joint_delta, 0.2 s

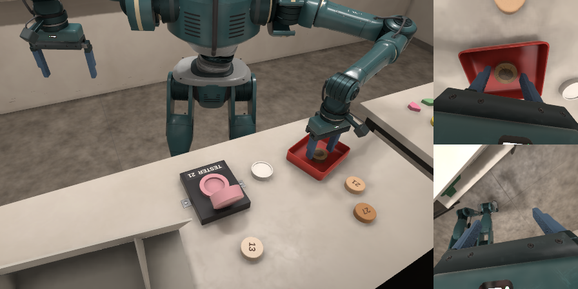R joints 15 126 -11 127 122 -75 24, 296 -378 213, 0 0 -100, 0 -100 0, 110. L joints 78 68 -90 116 -99 82 -109, 396 303 32, 1 1 -100, 39 -92 0, 62. Torso joints 385. Base. Camera 1014 -24 633, -73 4 -68, 2 100 3

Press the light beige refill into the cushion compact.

L522505519499530531489509
